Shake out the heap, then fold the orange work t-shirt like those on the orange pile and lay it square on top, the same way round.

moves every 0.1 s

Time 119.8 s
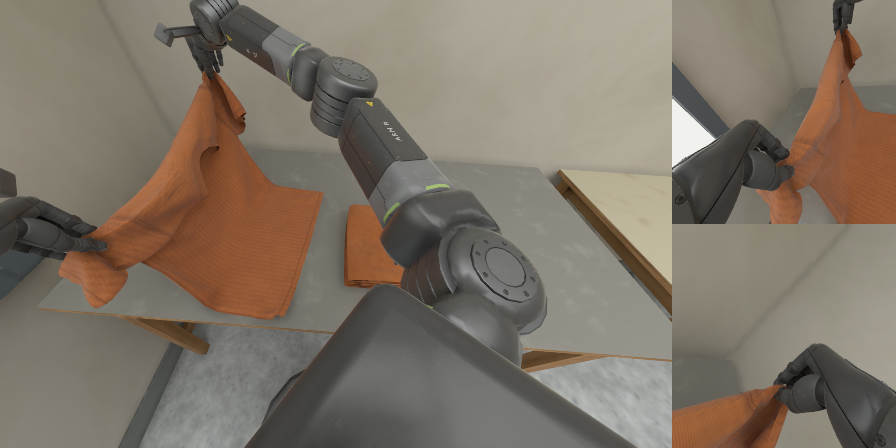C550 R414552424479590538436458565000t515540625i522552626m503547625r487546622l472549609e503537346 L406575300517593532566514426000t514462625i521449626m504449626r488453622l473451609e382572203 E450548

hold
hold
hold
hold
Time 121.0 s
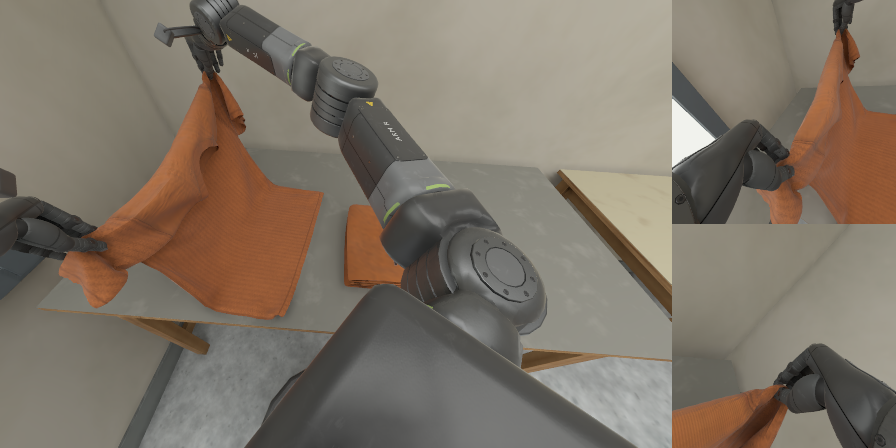C550 R414552424478590538436458565000t515540625i522552626m503547625r487546622l472549609e503537346 L406575300517593532566514426000t514462625i521449626m504449626r488453622l473451609e382572203 E450548

hold
hold
hold
hold
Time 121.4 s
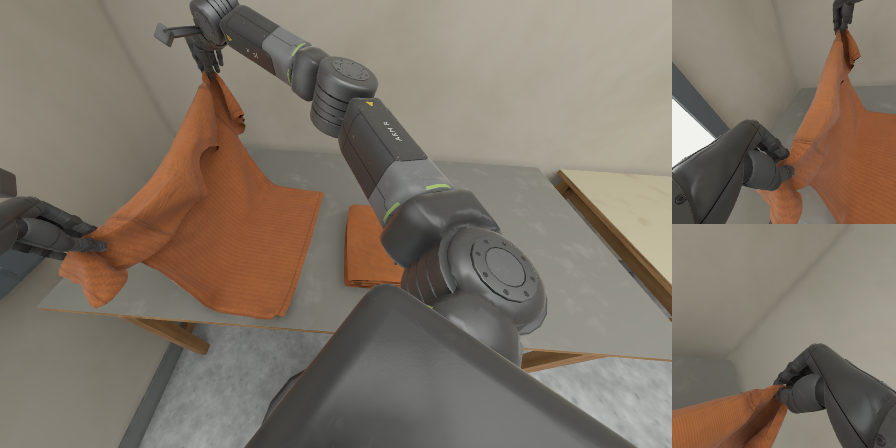C550 R414552424478590538436458565000t515540625i522552626m503547625r487546622l472549609e503537346 L406575300517593532566514426000t514462625i521449626m504449626r488453622l473451609e382572203 E450548

hold
hold
hold
hold
hold
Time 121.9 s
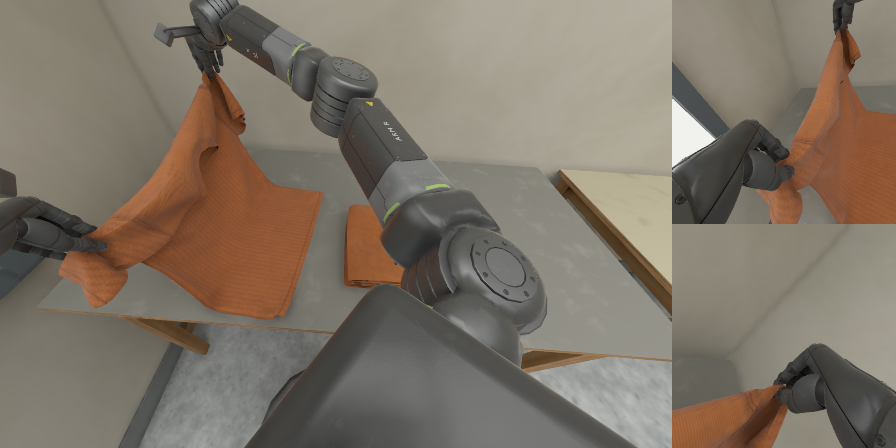C550 R414552424478590538436458565000t515540625i522552626m503547625r487546622l472549609e503537346 L406575300517593532566514426000t514462625i521449626m504449626r488453622l473451609e382572203 E450548

hold
hold
hold
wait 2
R501505498 L501505498499499500500
